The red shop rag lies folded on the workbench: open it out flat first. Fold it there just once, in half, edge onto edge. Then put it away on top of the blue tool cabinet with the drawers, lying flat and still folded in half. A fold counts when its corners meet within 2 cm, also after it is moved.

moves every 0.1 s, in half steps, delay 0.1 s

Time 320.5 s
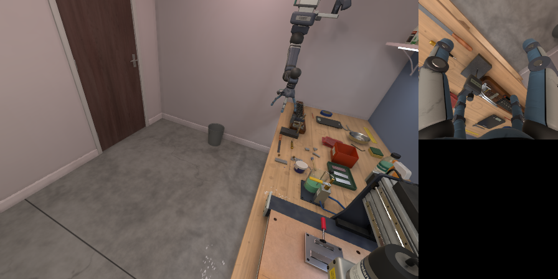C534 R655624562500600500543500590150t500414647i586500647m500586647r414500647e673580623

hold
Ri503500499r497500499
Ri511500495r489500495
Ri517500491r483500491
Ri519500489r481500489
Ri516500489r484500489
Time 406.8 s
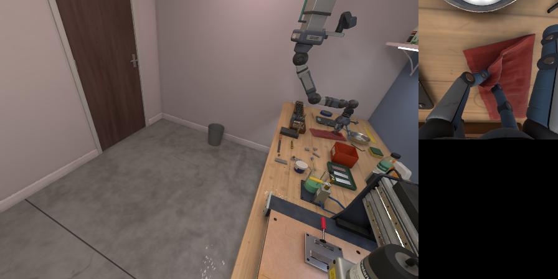C534 R788670567500600500408500461002t500492649i608500635m500509650r394500636e727612591

Ri493500504r505500503
Ri494500504r505500503
Ri493500504r506500503
Ri493500504r505500503
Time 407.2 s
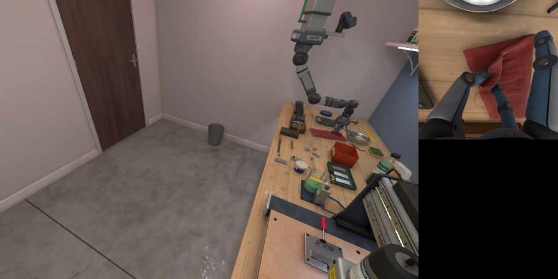C534 R788670567500600500408500461002t500492649i600500640m500509650r400500640e727612591

Ri496500502r505500502
R500498500i497500501r504500502
R500486496i497500501
R498470492i497500501r504500502
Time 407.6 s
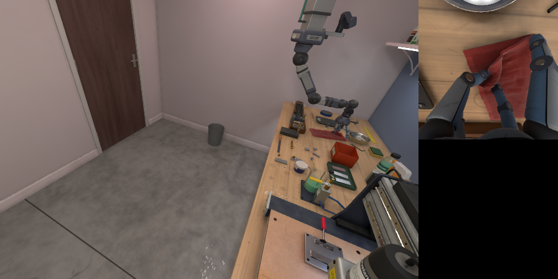C534 R788670567500600500408500461002t500492649i594500643m500509650r407500644e727612591

R498460488i497500501r503500501
R500462488
R500474492
hold
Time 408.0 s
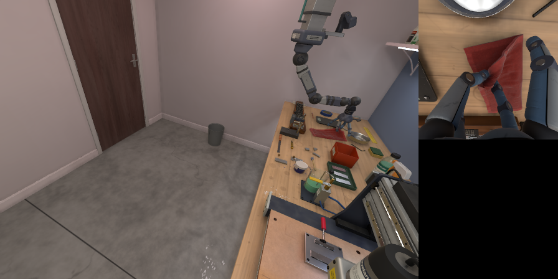C534 R788662564500600500408500461002t500492649i590500645m500509650r410500645e728610590

hold
hold
hold
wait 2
R504512502
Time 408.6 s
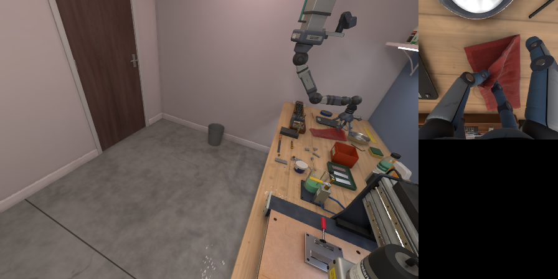C534 R788661564500600500408500461002t500492649i590500645m500509650r410500645e728610590

R506524504
R502528502
R496526498
R488518492
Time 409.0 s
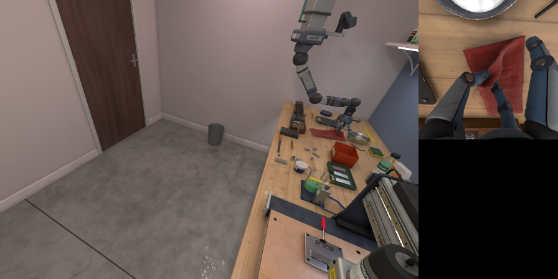C534 R789666564499600500408500461002t500492649i590500645m500509650r410500645e728610590

R480512485
R476510483
R476510485
R480514487
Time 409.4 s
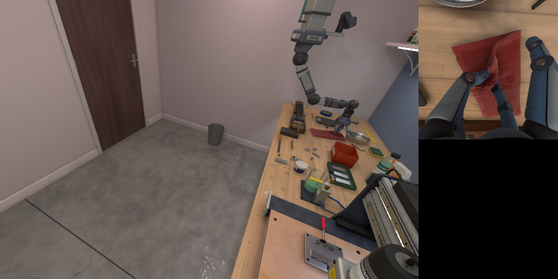C534 R784669562500600500408500461002t500492649i590500645m500509650r410500645e725612590

R484518488
R492512494
hold
hold
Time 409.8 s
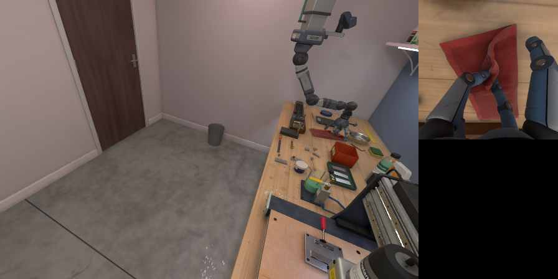C534 R782672560500600500408500461002t500492649i590500645m500509650r410500645e722614589

R498500500
R498498500
R496492498
R494484498
R492482498
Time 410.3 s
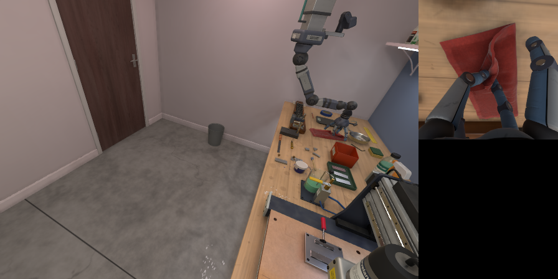C534 R781670559500600500408500461002t500492649i590500645m500509650r410500645e722614589

R492482498
R494488498
hold
hold
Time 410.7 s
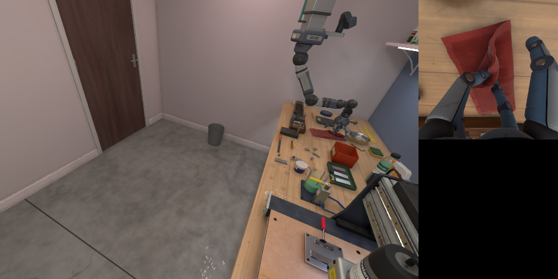C534 R780667559500600500408500461002t500492649i590500645m500509650r410500645e721615589

hold
Rt500510494i502500499m500484491r498500499
Rt500499497i511500495m500497495r489500494
Rt500486499i518500490m500511497r484500491
Rt500483499i517500489m500517498r481500488
Rt500484499i513500491m500518499r484500489
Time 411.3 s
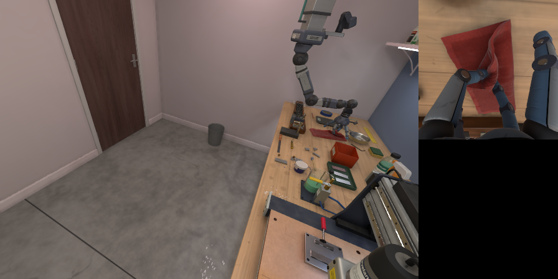C534 R780667559500600500408500461013t500484647i603500638m500513647r398500639e721615589

Rt500493499i510500492m500510500r491500493
Ri506500495r495500496
Rt500501500
Rr499500499
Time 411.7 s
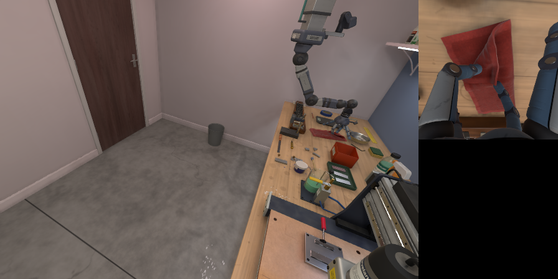C534 R780667559500600500408500461037t500473646i614500630m500526646r386500629e721615589

hold
hold
hold
R500494500
R500484500
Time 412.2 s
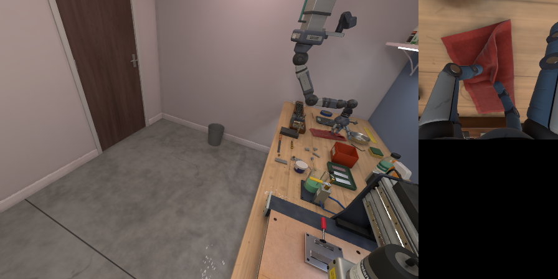C534 R780667559500600500408500461036t500474646i615500629m500526646r386500629e721615589

R502476500
R502472500
R500476500
hold
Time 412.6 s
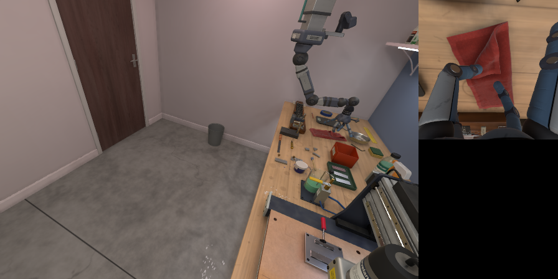C534 R780662559500600500408500461036t500474646i615500629m500526646r385500629e722614589

hold
hold
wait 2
R484508486
R469518473
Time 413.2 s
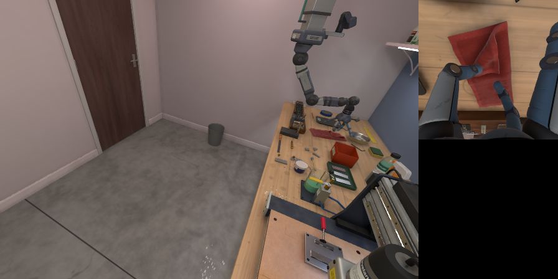C534 R780661559500600500408500461036t500474646i615500629m500526646r385500629e722614589

R467524475
R478524483
R490526492
R498528498
